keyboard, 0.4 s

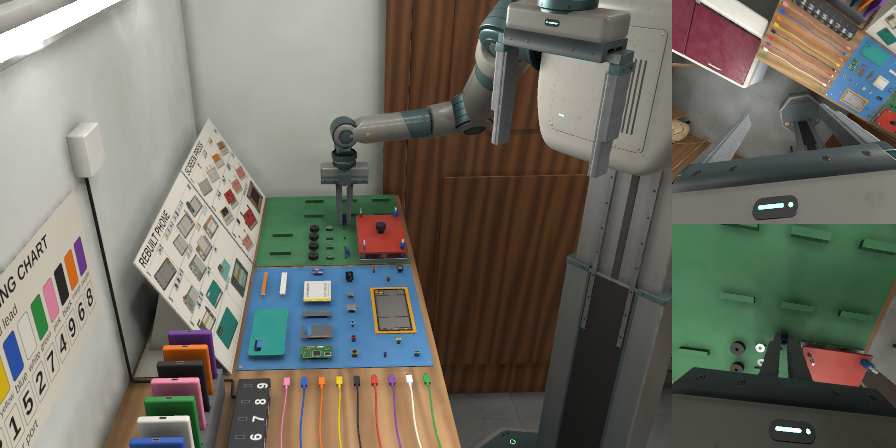R 11 822 1620, -1 100 0, 100 1 2, 13. L 253 281 736, 0 100 0, -62 0 79, 128. Base. Camera 843, -1 46 89, 100 2 0

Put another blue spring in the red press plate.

R> d18 r66 s5 x13
